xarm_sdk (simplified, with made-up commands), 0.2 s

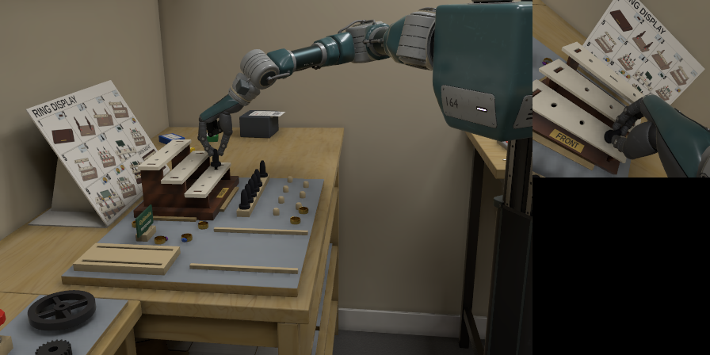R 414 -498 123, 4 -2 -100, 85 -52 4, 5, tips 15 36 124, 23 57 125, 6 55 125, -10 42 57, -22 41 52. Base. Camera 782 802 478, -34 -89 -30, -93 37 -4
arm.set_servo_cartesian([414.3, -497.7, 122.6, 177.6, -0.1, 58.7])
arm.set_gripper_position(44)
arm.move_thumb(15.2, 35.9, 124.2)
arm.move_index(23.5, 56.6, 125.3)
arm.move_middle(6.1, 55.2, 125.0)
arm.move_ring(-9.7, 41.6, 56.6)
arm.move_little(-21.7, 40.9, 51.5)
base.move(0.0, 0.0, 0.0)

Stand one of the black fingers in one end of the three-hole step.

arm.set_servo_cartesian([414.4, -497.7, 116.9, 177.5, -0.2, 58.7])
arm.set_gripper_position(0)
arm.move_thumb(15.4, 42.9, 122.2)
arm.move_index(22.5, 52.1, 123.6)
arm.move_middle(5.9, 52.6, 124.2)
arm.move_ring(-9.8, 41.8, 56.5)
arm.move_little(-21.4, 40.9, 51.4)
base.move(0.0, 0.1, 0.0)
